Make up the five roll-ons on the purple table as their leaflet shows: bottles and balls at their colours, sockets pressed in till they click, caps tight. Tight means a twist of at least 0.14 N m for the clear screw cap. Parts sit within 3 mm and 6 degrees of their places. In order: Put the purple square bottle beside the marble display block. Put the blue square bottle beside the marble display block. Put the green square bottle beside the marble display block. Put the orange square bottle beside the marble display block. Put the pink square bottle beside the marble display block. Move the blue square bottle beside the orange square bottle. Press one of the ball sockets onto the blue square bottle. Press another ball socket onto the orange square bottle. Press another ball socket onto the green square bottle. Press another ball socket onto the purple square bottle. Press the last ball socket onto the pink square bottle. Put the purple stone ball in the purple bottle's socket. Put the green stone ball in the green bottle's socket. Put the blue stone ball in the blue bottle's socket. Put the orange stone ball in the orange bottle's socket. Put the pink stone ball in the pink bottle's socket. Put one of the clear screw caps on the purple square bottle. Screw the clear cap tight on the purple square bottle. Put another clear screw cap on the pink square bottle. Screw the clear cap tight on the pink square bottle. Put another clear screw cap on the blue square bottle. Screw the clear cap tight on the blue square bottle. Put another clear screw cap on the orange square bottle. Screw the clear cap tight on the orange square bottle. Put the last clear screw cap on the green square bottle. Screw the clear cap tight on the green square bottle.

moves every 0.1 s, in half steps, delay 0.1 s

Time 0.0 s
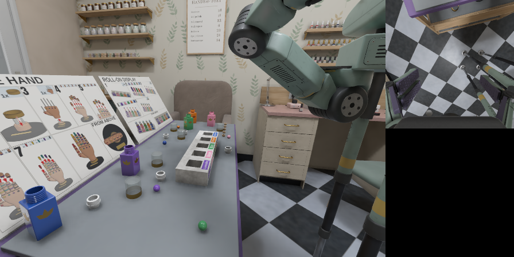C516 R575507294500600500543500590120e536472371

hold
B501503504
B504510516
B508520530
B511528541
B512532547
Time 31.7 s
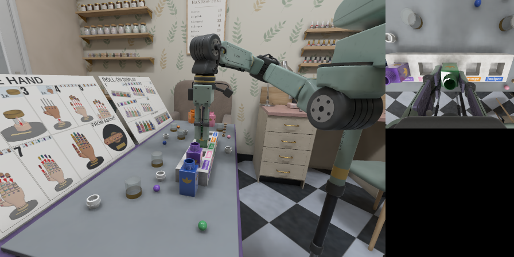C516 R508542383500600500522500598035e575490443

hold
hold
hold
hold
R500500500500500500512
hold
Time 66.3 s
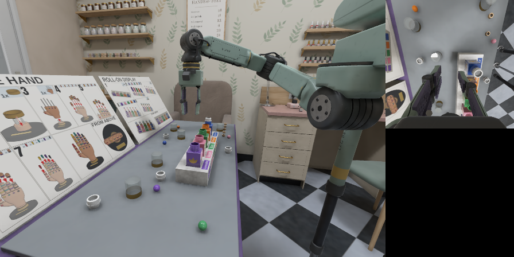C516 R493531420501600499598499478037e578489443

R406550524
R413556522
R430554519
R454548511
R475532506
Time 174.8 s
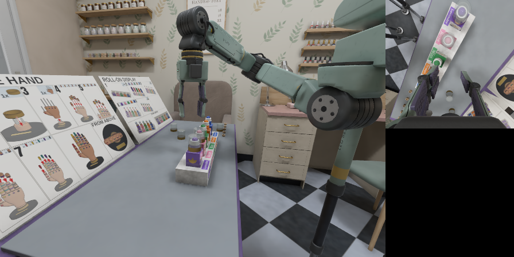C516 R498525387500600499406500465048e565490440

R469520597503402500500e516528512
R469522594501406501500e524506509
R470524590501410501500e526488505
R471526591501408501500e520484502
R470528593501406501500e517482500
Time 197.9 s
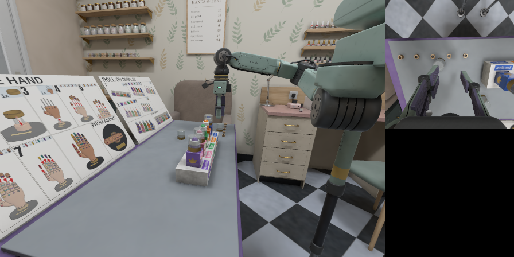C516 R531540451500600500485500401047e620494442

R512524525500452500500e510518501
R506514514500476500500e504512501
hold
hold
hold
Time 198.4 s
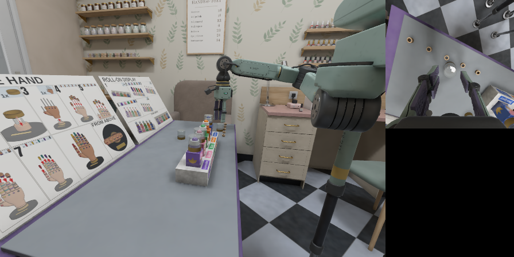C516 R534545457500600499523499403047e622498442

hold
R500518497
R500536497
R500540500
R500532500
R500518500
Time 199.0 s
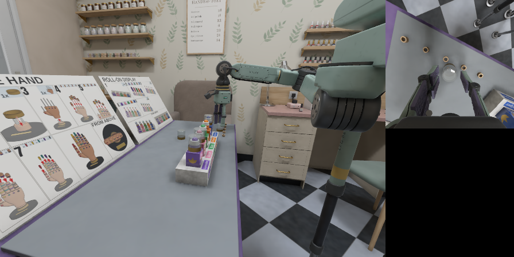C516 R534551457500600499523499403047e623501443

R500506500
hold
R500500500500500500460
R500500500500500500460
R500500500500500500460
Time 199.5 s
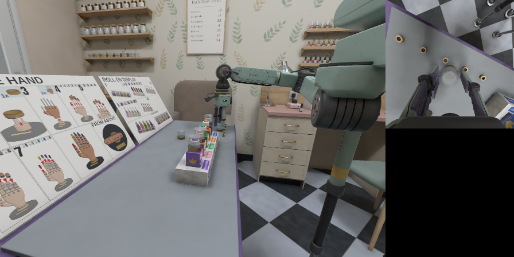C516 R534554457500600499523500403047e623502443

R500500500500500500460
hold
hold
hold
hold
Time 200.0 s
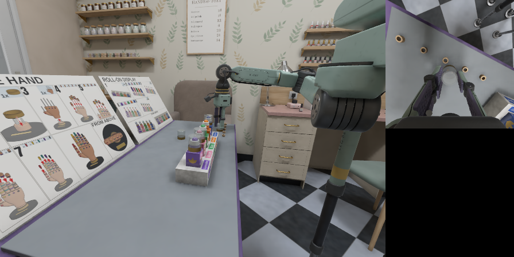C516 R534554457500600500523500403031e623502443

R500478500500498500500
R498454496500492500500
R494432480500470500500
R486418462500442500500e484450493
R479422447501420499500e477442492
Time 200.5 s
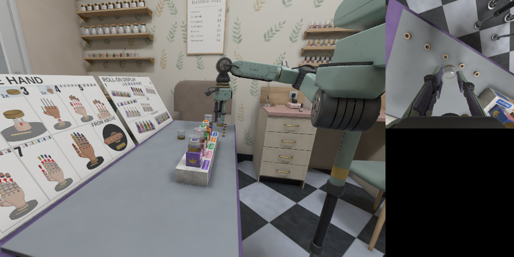C516 R533545455500600500534500406031e622498443

R476434436500404500500e470468499
R474448434500398500500e469484504
R474456431499394499500e467474499
R474462431499396499500e465480502
R474466431500396500500e461494507
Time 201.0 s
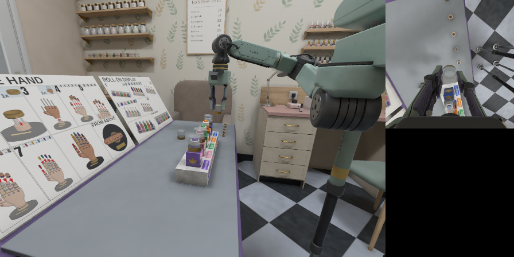C516 R527527438500600501594500467031e615488442

R474472434500394500500e462486502
R474476434499396499500e456488503
R474478431499396499500e449500507
R475484433499396499500e453492503
R474488434499396501500e449498501
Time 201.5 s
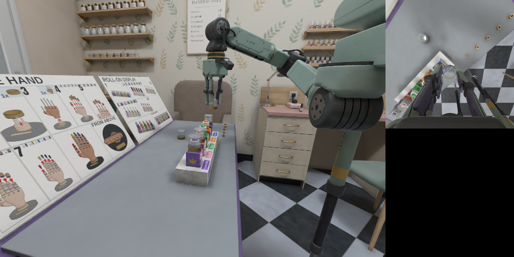C516 R520519419500600501579500562031e602485443

R474494431499396501500e442508503
R474504434500396500500e443500499
R476512438500404500500e445506500
R485524458499436499500e460518504
R492534479499466499500
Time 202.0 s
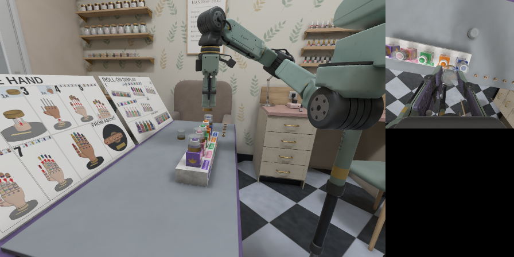C516 R513519401500600501494499600031e588485443

R497522492499486501500
hold
hold
hold
R500516503
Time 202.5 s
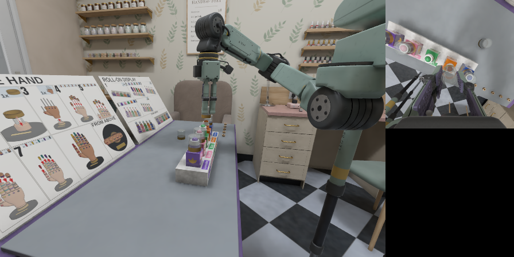C516 R512524398500600500478500598031e585489444

R500530503
R500532500
R500526500
R500522500
R500520500500508500500
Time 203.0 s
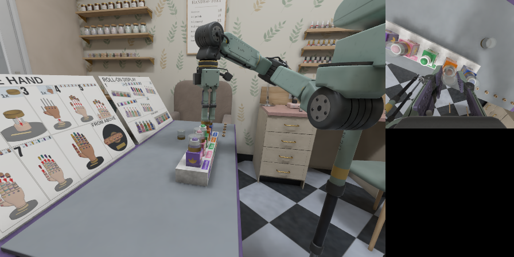C516 R512530399500600500478500598031e585492445

R500512500500544500500
R501504499500584500500
R500504500500602500500e522448485
R500504500500606500500
R500504500500606500500e512470490
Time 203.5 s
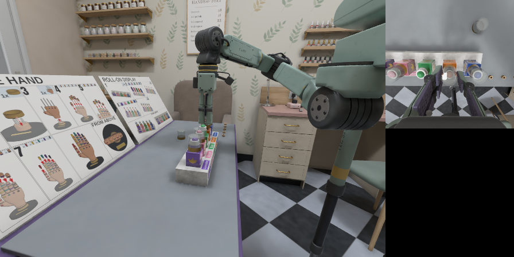C516 R512532398500600500540500592031e590483443

R500504500500606500500e505486494
R500504500500606500500e500502500
R500504500500608500500e500500500
R500504500500608500500e500500500
R500504500500606500500e499506501
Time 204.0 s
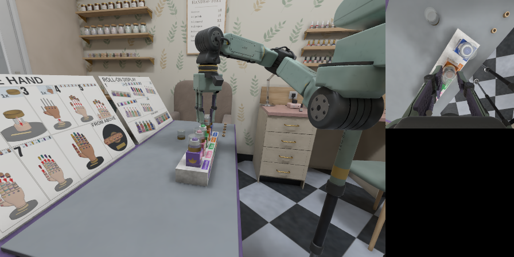C516 R512533398500600500599500515031e590482442

R500504500500604500500e500502500
R499504501500604500500e499504501
R499504501500606500500e500500500
R499504501500606500500e500500500
R499504501500606500500e499504501
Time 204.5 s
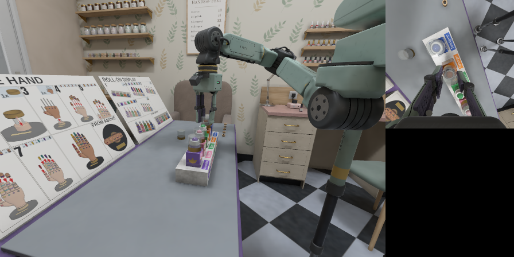C516 R511533398500600500573500432031e590482442

R499504501501604499500e500500500
R500504500501608499500e499504501
R501504501501606501500e500502500
R500504503500606500500e499504501
R500504503500606500500e501492496
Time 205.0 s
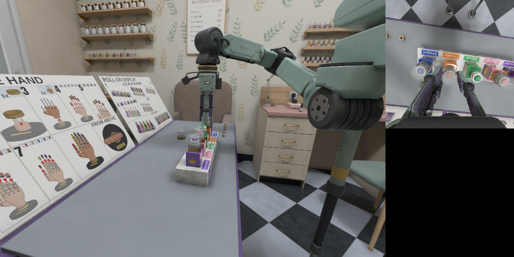C516 R511533398500600500482500402031e590482442

R499504501501604499500e500492497
R501504501501604499500e499502501
R501504501500608500500e500500500
R501504501500608500500e499506501
R501504501501608499500e500500500
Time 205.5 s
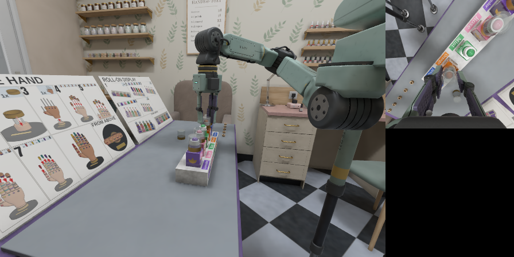C516 R511533398499600500404499472031e590482442

R501504501500608500500e500502500
R501504501500608500500
R501504501499598499500e507478490
R500504500499562499500
R500504500500520500500e497502500
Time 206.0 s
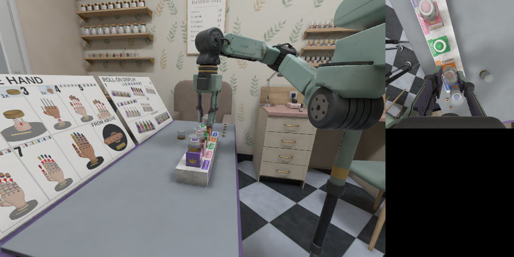C516 R512533399500600500421500561031e591479441

hold
hold
R500502500500454500510
R500502500500408500500
R499502499500392500500
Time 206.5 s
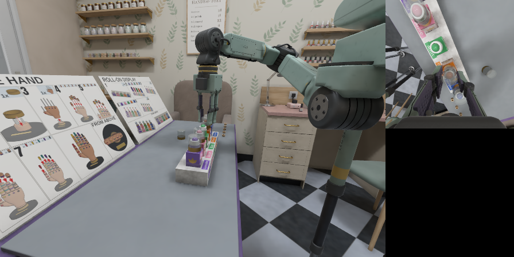C516 R512533399500600500410500544034e590484443

R500502497501392499500e476550516
R499500499500392500500e487526507
R500500500500392500500
R501500501500390500500e500500500
R500502500500392500500e501496499
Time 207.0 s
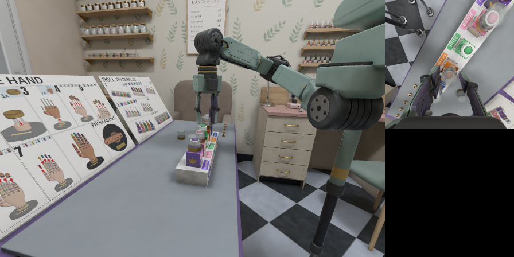C516 R512533398500600500417500445041e587491445

R500500500500392500500e503496500
R499500499500390500500e501494499
R500500500500390500500e500500500
R501500499500390500500e499504501
R500500500500392500500e496506502
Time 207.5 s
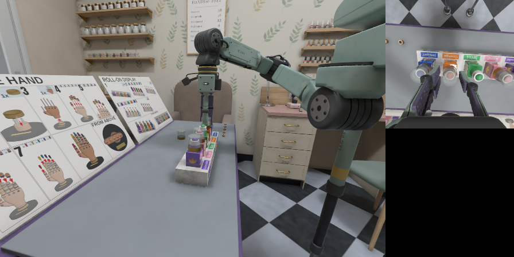C516 R512533398500600500495500400041e587490445

R500500500500394500500e503496500
R500500500500392500500e503498500
R500500500500392500500e503498500
R500500500500390500500e499506501
R500500500500392500500e500500500
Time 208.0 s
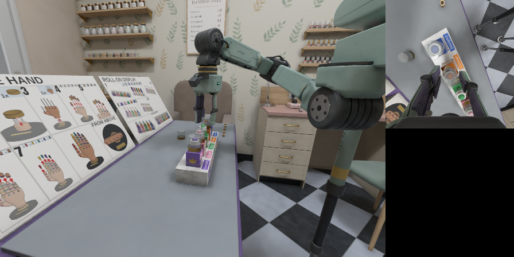C516 R512534398500600500583500445041e587490445

R500500500500392500500e503496500
R500500500500392500500e500500500
R500500500500392500500e501496499
R499500501500392500500e499506501
R500500500500390500500e500500500
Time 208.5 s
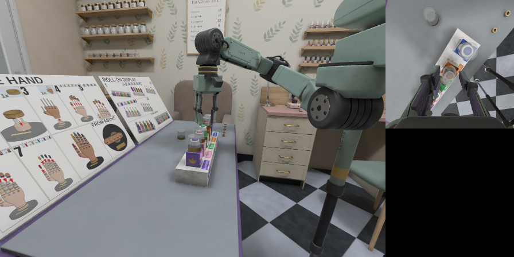C516 R512533398500600500585500553041e587491445

R500500500500392500500e500500500
R500500500500394500500e500498500
R500500500500396500460
R500500500500430500460
R500500500500476500460
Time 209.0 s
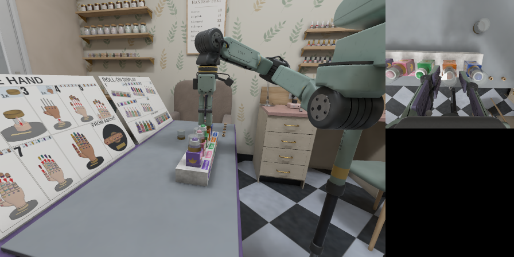C516 R512533398500600500504500600037e586494446

R500500500500532500500e508478494
R500500500500580500500
R500500500500600500500
R500500500500602500500
R500500500500604500500e511468488
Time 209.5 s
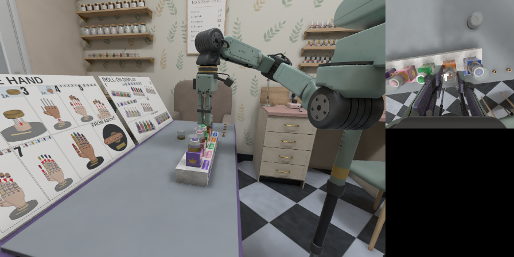C516 R512533398500600500545500589031e588487444

R500500500500604500500e507480493
R500500500500604500500e503492497
R500500500500602500500e503494497
R500500500500602500500e499504501
R500500500500604500500e501502501
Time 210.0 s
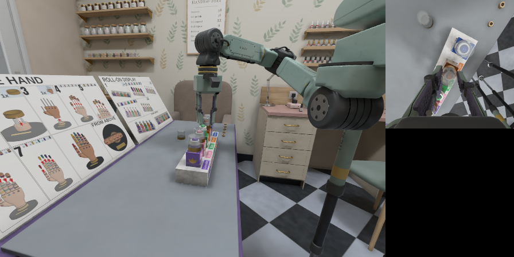C516 R512534398500600500599500513031e590482442

R499500501500600500500e501502501
R499500501500602500500e504496498
R500500500501602501500e503498500
R500500500501604501500e500504503
R499500501501604501500e501496499
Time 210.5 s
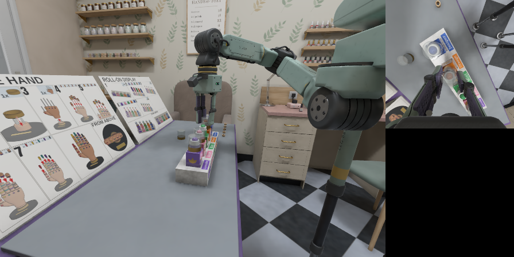C516 R512534398500600500566500425031e590482442

R499500501500602500500e499504501
R500500500500604500500e500502500
R500500500501602501500e500502500
R500500500501604501500e503494497
R499500501500600500500e500494497
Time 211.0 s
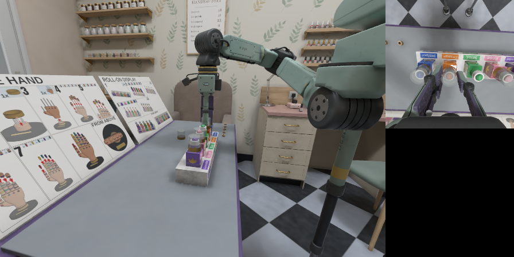C516 R512534398500600500473500404031e590483442

R499500501500600500500e497502500
R499500501501602499500e500498500
R500500500501602499500e497504503
R501500501501604501500e499504501
R501500501501602501500e501502501
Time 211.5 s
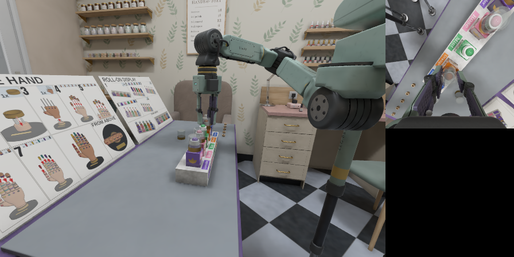C516 R511534398500600500403500477031e590483443

R501500501500602500500
R500500500501602499500e508466486
R500500500501596499500e500488494
R500500500500560500500
hold
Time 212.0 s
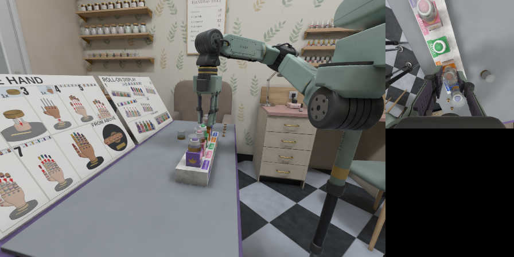C516 R511534398500600500422500563031e591479441

hold
hold
R500500500500454500510e490526510
R500500500500408500500
R499500501500390500500
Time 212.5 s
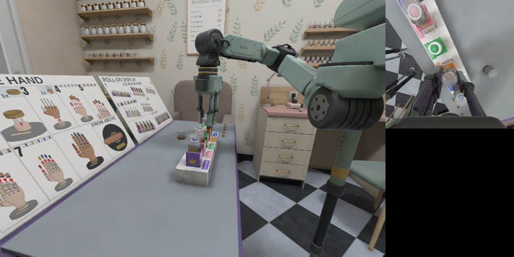C516 R512534398500600500411500546035e590484443

R500500500501390499500
R500500500500392500500e487526507
R500502500500390500500e490520505
R500500500500388500500e497502500
R500500497500388500500e500498500
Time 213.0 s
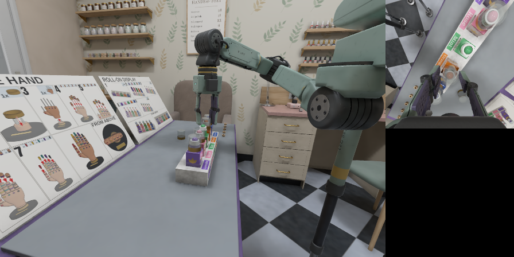C516 R512534399500600500410500456041e587491445

R500500500501392501500e501496499
R500502500500390500500e504494498
R500500500500392500500e500500500
R500500500500390500500e497502500
R500500500500390500500e499506501
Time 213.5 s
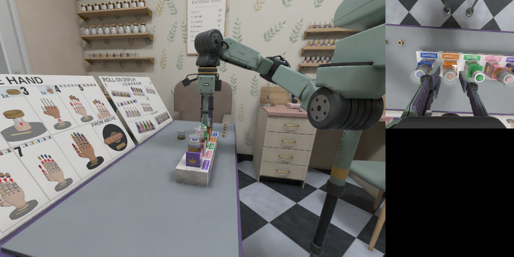C516 R512534398500600500494500400041e587491445

R500500500500392500500e503498500
R500500500500390500500e503496500
R500500500500388500500e503496500
R500500500500390500500e499506501
R501500501500392500500e500502500
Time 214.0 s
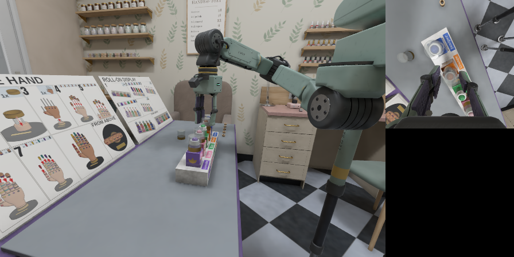C516 R512534398500600500583500445041e587491445

R500500500500390500500e501496499
R500500500500390500500e499500499
R500500500500390500500e497502500
R500500500500392500500e497502500
R500500500500390500500e501494499
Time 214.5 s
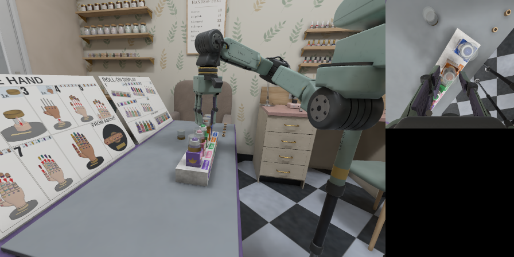C516 R512534398500600500585500552041e587491445

R500500500500390500500e503498500
R500500500500392500500e499498499
R500500500500398500460
R499500501500430500460e490520505
R499500501500476500460
